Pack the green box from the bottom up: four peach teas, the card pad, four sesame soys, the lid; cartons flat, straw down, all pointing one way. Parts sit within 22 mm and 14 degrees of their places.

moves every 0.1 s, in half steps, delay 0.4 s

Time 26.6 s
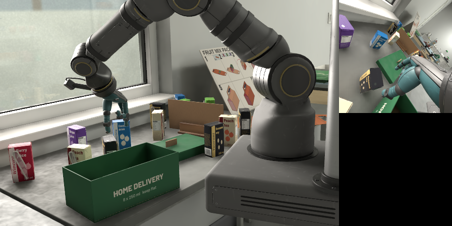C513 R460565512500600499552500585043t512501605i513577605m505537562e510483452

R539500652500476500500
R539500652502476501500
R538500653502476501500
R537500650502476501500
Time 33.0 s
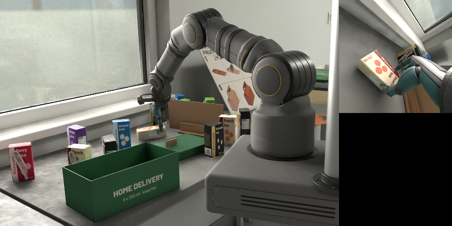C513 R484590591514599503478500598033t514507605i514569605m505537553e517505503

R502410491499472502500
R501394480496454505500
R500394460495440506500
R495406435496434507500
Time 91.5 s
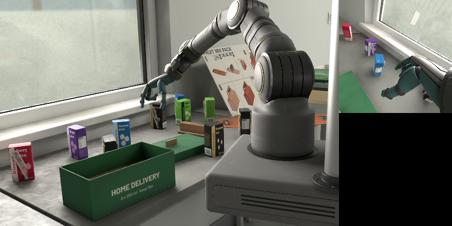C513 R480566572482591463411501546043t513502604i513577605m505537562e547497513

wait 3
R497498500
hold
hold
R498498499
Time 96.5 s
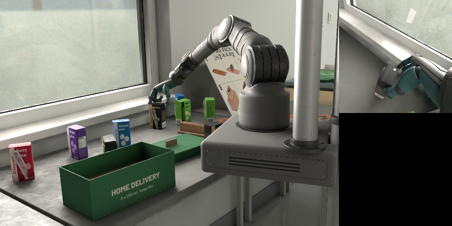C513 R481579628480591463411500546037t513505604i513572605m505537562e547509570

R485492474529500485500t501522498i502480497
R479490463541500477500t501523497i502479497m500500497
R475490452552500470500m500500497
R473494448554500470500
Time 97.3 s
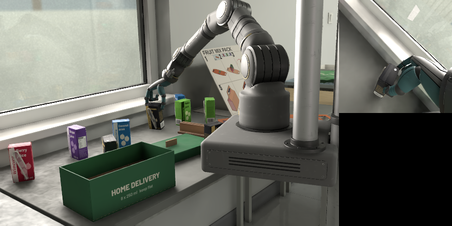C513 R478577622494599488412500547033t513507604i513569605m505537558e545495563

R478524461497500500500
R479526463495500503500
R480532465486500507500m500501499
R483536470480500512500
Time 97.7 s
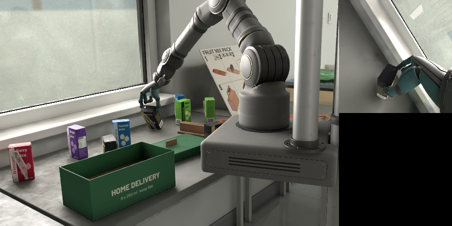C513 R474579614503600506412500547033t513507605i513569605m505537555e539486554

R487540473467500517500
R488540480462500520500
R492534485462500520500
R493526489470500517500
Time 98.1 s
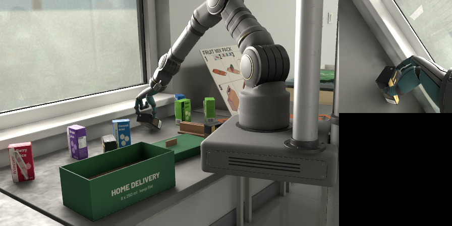C513 R470583607501600502412500547034t512507604i513569605m505537554e538486554

R497506495482500511500
R497486497
R498454499499506502500
R500428500498514499500
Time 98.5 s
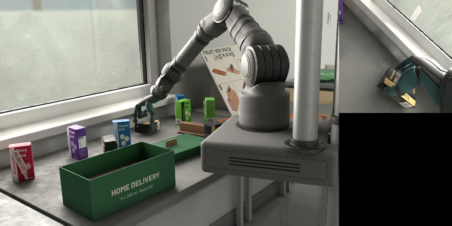C513 R468590603491598481412500547034t511507604i513569605m505538553e543494562

R501396498501534496500t504522497m500500499
R501376496505554494500
R496366486508568491500
R491372477508572491500
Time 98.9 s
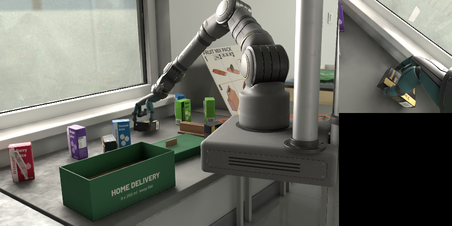C513 R468586602487596477412500548034t511507604i513569605m505538553e545495563

R481392460506568492500e448440355
R476414445505564494500e460462374
R470438427504562493500e470478393
R462454409503562490500e470488403
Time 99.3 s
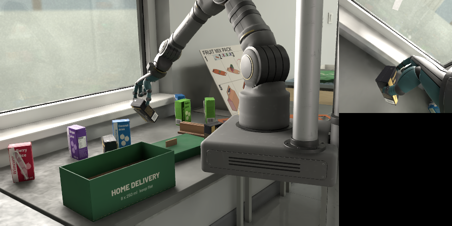C513 R468566601485598484432502573034t514507605i513569605m505538552e541479547

R456466394505564488500
R451470382505568488500t500522497
R448472374505572488500
R444472368502574488500
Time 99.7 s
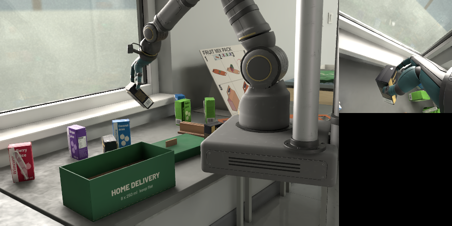C513 R464551591484598492465502594034t514507605i513569605m505538552e533470524

R443472367500574487500
R444474365498574487500
R446478369496572486500
R451492385495568488500
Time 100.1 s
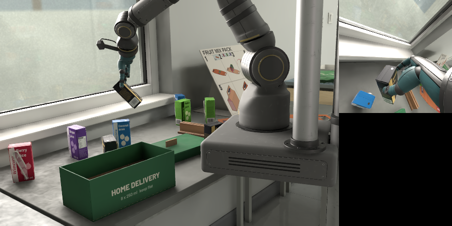C513 R456546570488599499506501600034t514507605i513569605m505538552e527471510

R462508409495560490500
R479526445495544493500
R493532478497528495500
R501524496497514497500
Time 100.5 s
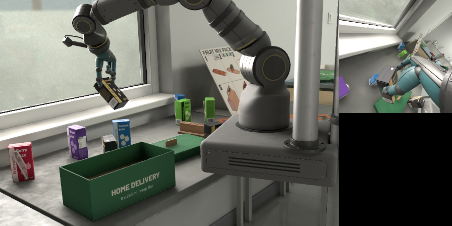C513 R446541547495600502549500587034t514507605i513569605m505538552e515480502

hold
R502502501498502499500
hold
Rt499522497
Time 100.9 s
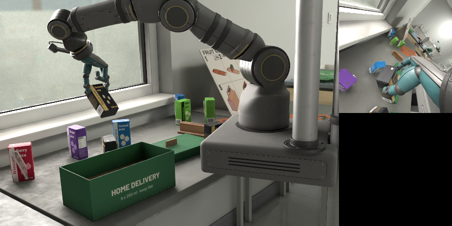C513 R443545538499600501570500572034t514507605i513569605m505538552e504492501

hold
hold
hold
hold
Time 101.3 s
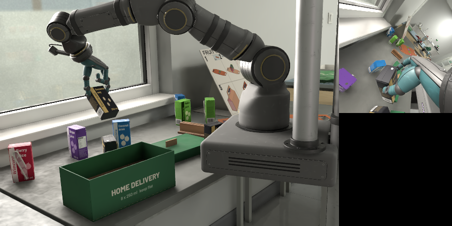C513 R443546538500600500571500571034t514507605i513569605m505538552e503493502

R503498503
hold
hold
hold
hold
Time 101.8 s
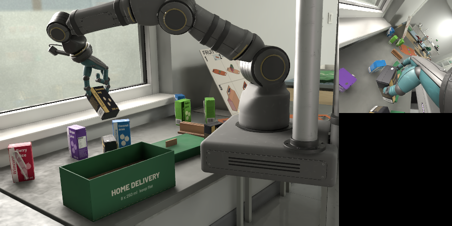C513 R443546538500600500571500571034t512507604i513569605m505538552e503493502

B498504500
B493512500
B487523500
R501498496 B481535500
B476545500
Rt502521497 B472553500
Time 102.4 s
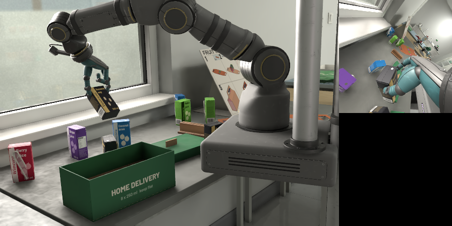C513 R443546538500600500571500571034t512507604i513569605m505538552e503493501

B469558500
B467561500
B466562499
B467561499
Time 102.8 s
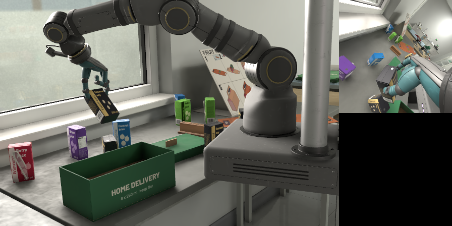C513 R444546524500600500571500571034t512507604i513569605m505538552e504493487

B469557500
B472551500
B477542500
B482533500
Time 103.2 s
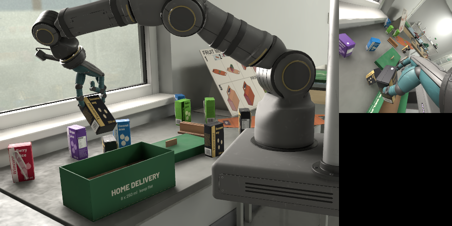C513 R447546497500600500571500571034t513507604i513569605m505538552e507493461

B488522500
hold
hold
hold
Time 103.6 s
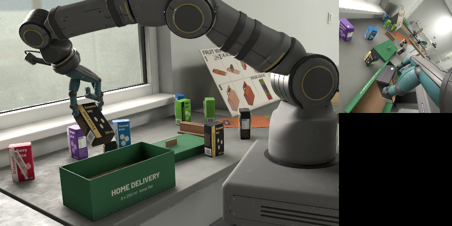C513 R449546473500600500571500571034t513507604i513569605m505538552e509493437

hold
hold
hold
hold
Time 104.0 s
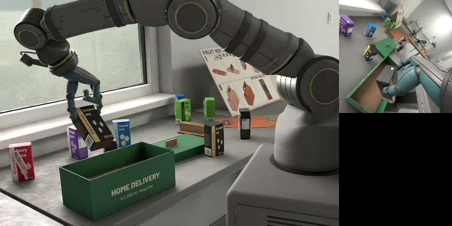C513 R450546467500600500571500571034t513507604i513569605m505538552e509493431

R501506498
R502518494
R505538488
R506556484
R509570484
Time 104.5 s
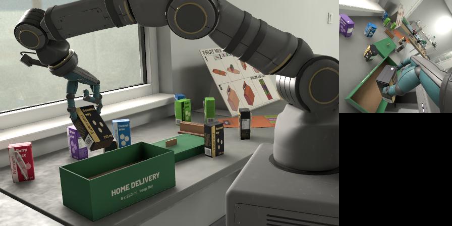C513 R450546467500600500571500571034t513507604i513569605m505538552e509493431

R509576487
R506576492
R504570498
R498556506
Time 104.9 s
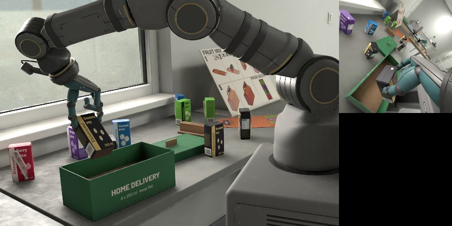C513 R450552465500600500571500571034t513507604i513569605m505538552e509494430

R492544512
R487536515
R487536515499498502500
R488534514
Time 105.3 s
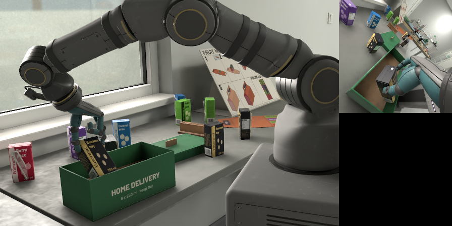C513 R451565463500600500571500571034t513507604i513569605m505538552e508496428

R490532512
R491522511
R494516508
hold
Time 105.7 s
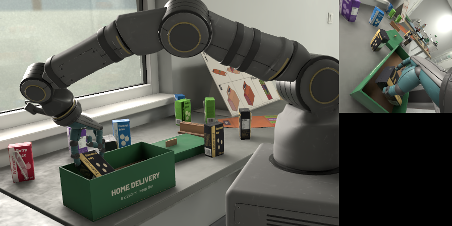C513 R449573465500600500571500571034t513507604i513569605m505538552e505501429

hold
hold
R502504501t501517498i501484498
R502508501t500506500i500494500
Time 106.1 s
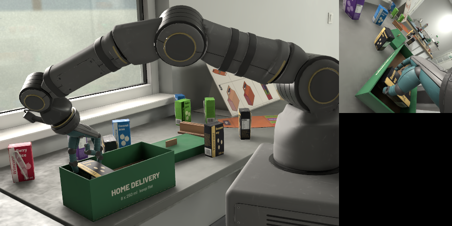C513 R448577467500600500570500571034t513507604i513569605m505538552e503505430

Rt500499500i500501500
Rt500499500i500501500
Rt500498500i500502500
R500496503t500498500i500502500
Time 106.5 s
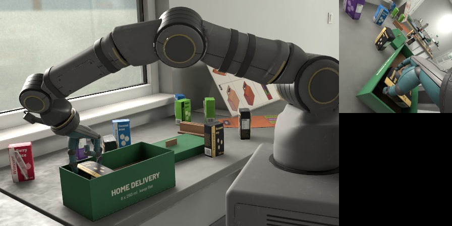C513 R447578467500600500570500571034t512507604i513569605m505538552e503505431

R500482503t500495500i500506500m500500502
R500468506500498500500t500496500m500499505
R501456517498488496500t500498500m500499507
R503458534495474490500i500501500m500499506
R503466558490456487500t500501500m500500505
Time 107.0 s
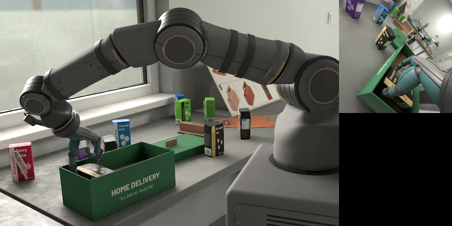C513 R447579467500600500570500571039t512504604i513572605m505538552e503506430

R502478575489444482500
R502484584488436480500m500500502
R503488586491434477500
R504488585492434475500
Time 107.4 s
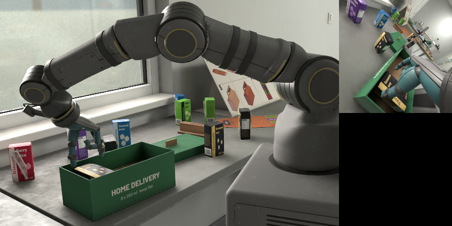C513 R447573469502600499566499575044t512500604i513577605m505536559e504503431

R504488585495434475500
R502486584498434475500
R504488582500434476500
R504490575501438477500
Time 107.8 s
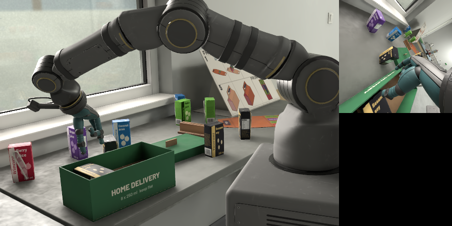C513 R448569483515599495535499594043t512501604i512577605m505536562e506499436

R505490568503444479500
R503492552503456484500
R501494535503470490500
R500496518501484496500
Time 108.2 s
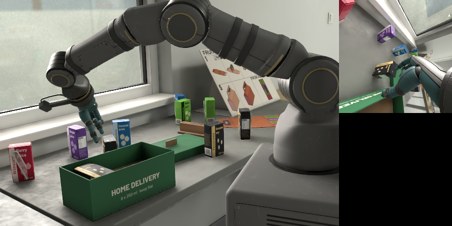C513 R449567498531595502495499600043t512501604i512577605m505536562e507497441

hold
R502500501
hold
hold
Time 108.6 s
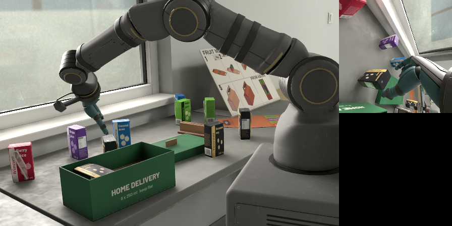C513 R450566508539591514466500594043t512501604i512577605m505536562e508495444

R500506500
R500514500500502500500
R499530502500504500500
R500540503500506500500
R500548503500506500500
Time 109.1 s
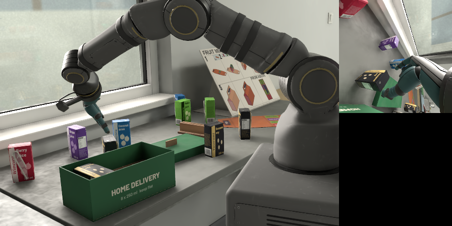C513 R450566509540591515464500593043t512501604i512577605m505536562e509494445

R502546501500506500500
R500536500
R502524501
R499510502499502502500
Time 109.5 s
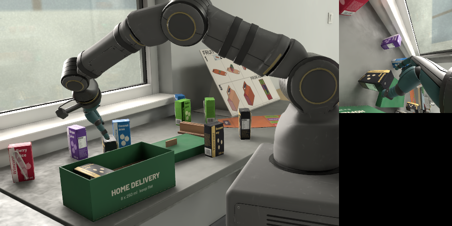C513 R450571509540590514466500594043t512501604i512577605m505536562e507497445

R502504501
hold
R502500501
hold
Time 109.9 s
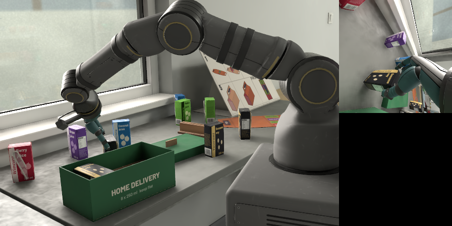C513 R450577509540590514468500595043t512501604i512577605m505536562e505501445

Rt500503500i500497500
R500504500t500505500i500495500
R500508500i500495500
Rt500504500i500495500
Rt500504500i500495500
Rt501500500i500499500
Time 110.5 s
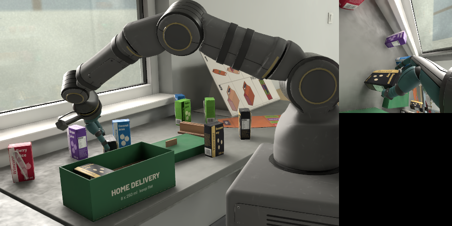C513 R450578509540591513469500595042t512502604i513577605m505536562e505502445

Rt501508500i501492500m500500499
Rt502516499i502484499m500500497
Rt502521498i502479497
R502490501m500500497
R497480500500496503500t501522497i501478496m500500497
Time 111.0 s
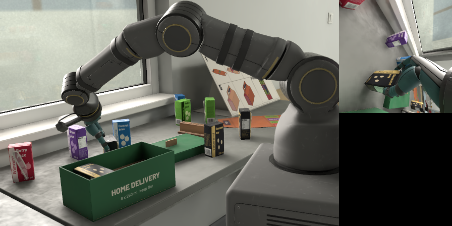C513 R450579509540591513469500595036t512505604i512572605m505536562e505502445

R480474493494484513500t501523497i502479497
R462478486489470525500m500500497
R444484479482458537500
R437490478476452540500
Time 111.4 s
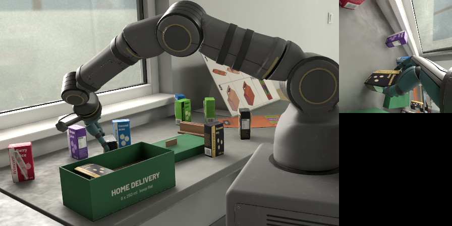C513 R450578509540591513469500595033t513507605i513569605m505536559e505502445

R433494477472450542500t501522497m500500498
R430496477469450539500
R429498479468450538500
R430498480464450535500m500501499
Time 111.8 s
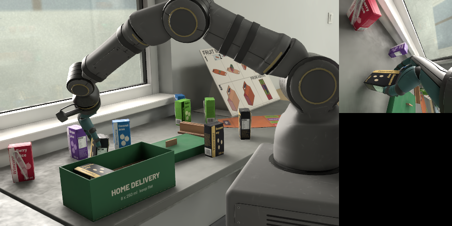C513 R442575506523596512452501588033t513507605i513570605m505536555e508496445

R438504484466454531500
R448508490471462525500
R467516498483474517500
R485524508492486509500
